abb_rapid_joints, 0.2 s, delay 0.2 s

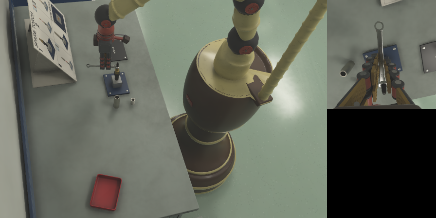R joints 20 13 29 91 0 47 3, 562 -187 152, -1 1 -100, -39 -92 0, 11. Torso joints 247. Base. Camera 932 759 1432, -33 -43 -84, -90 42 14
MoveAbsJ [19.7,12.9,28.8,91.4,0.5,46.9,2.7], vmax, fine, tool0;
g_MoveTo 10.9;
Set_torso [247.0];
Set_base [0.0,0.0,0.0];

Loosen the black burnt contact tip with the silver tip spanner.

MoveAbsJ [18.5,12.6,28.9,91.7,0.2,46.9,-7.7], vmax, fine, tool0;
g_MoveTo 0.4;
Set_base [-0.1,0.0,0.0];
